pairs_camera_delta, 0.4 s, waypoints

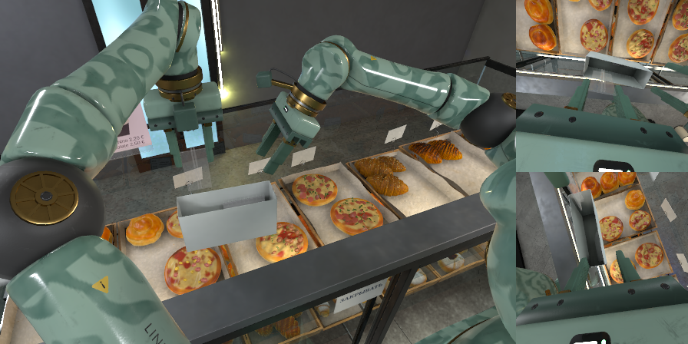R 17 -27 631, -50 74 45, -24 -61 75, 50. L -111 -27 554, 3 78 63, 97 -18 17, 44. Camera 537, -3 -78 -63

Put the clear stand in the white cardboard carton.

R: position x=+0 y=+0 z=+0 rotation rx=+0.0 ry=+0.1 rz=-0.1 | L: position x=+3 y=+59 z=+42 rotation rx=+0.1 ry=+0.1 rz=+0.0 grip=-10
